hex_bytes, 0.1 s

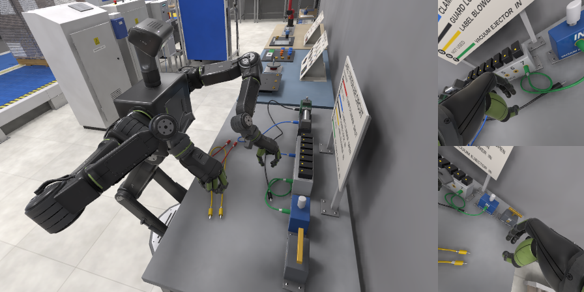R -59 503 462, 0 100 0, 93 0 -37, 24, tips 16 27 124, 24 66 125, 6 66 125, -10 40 66, -21 39 59. L 152 664 720, 0 100 0, -100 0 3, 24, tips 15 -27 124, 23 -66 125, 6 -66 125, -10 -40 66, -22 -39 59. Base. Camera 749, -5 61 79, 100 8 0

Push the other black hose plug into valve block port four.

800800800800800800BEE8008008008008008008008008008008008008008008007FD804840800800800C01800800800800800800800800800800800800800800800800800800
